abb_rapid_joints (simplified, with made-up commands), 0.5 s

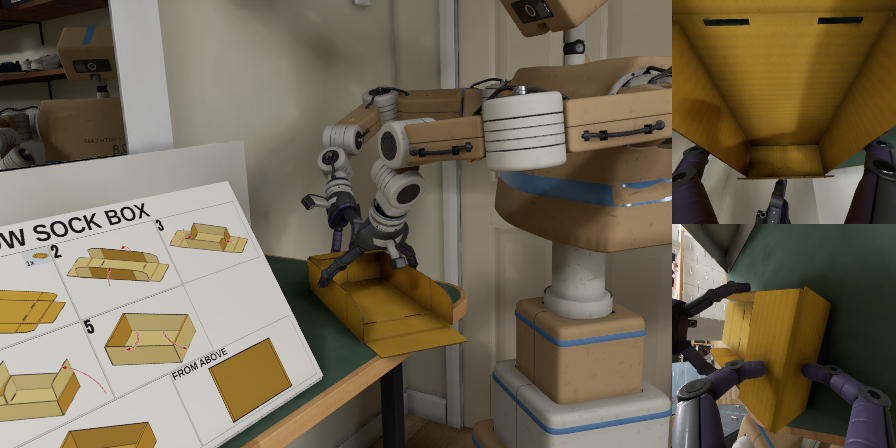R joints 96 41 -111 97 -29 21 -129, 439 -106 56, 6 72 -69, 25 -68 -68, 36, tips 0 -27 130, 0 26 130. L joints 91 23 -95 96 -50 3 -7, 425 13 50, 9 -57 -82, 99 16 0, 126, tips 0 89 137, 0 -84 139. Torso joints 474. Base. Camera 660 1043 379, -17 -96 -21, -98 18 -6
T_ROB_R: MoveAbsJ [96.2,41.1,-110.9,97.4,-29.4,21.4,-128.7], v10, fine, tool0;
T_ROB_R: g_MoveTo 36.0;
T_ROB_R: Set_thumb [0.0,-26.9,130.2];
T_ROB_R: Set_index [0.0,25.7,130.5];
T_ROB_L: MoveAbsJ [91.0,22.8,-95.2,96.1,-49.8,3.3,-6.9], v10, fine, tool0;
T_ROB_L: g_MoveTo 126.1;
T_ROB_L: Set_thumb [0.0,88.6,136.5];
T_ROB_L: Set_index [0.0,-84.4,138.9];
Set_torso [473.5];
Set_base [0.0,0.0,0.0];

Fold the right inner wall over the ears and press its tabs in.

T_ROB_R: MoveAbsJ [102.8,30.1,-112.9,97.7,-42.1,12.8,-118.5], v100, fine, tool0;
T_ROB_R: g_MoveTo 35.8;
T_ROB_R: Set_thumb [0.0,-27.1,130.4];
T_ROB_R: Set_index [0.0,25.8,130.4];
T_ROB_L: MoveAbsJ [91.0,22.9,-95.2,96.2,-49.7,3.1,-6.9], v10, fine, tool0;
T_ROB_L: Set_thumb [0.0,88.9,136.3];
T_ROB_L: Set_index [0.0,-84.4,138.8];
